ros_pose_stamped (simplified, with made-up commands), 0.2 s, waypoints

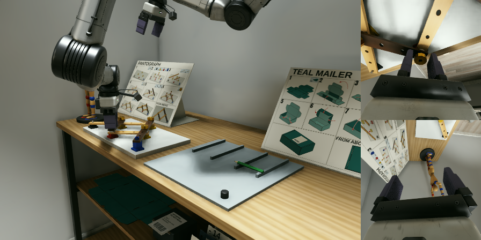R 494 237 396, 15 35 -93, -85 53 6, 94. L 282 367 68, 0 0 -100, -100 -5 0, 35. Camera -702 146 336, 97 -3 -25, -3 -100 -1
right_pose: {position: {x: 0.4938, y: 0.2370, z: 0.3963}, orientation: {x: -0.471, y: 0.861, z: 0.119, w: 0.149}}
right_gripper: {position: 0.0940}
left_pose: {position: {x: 0.2824, y: 0.3665, z: 0.0683}, orientation: {x: 0.725, y: -0.689, z: 0.000, w: 0.000}}
left_gripper: {position: 0.0352}

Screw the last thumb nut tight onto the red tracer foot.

right_pose: {position: {x: 0.4937, y: 0.2373, z: 0.3963}, orientation: {x: -0.468, y: 0.863, z: 0.117, w: 0.146}}
left_pose: {position: {x: 0.2833, y: 0.3655, z: 0.0683}, orientation: {x: 0.958, y: -0.285, z: -0.001, w: -0.002}}
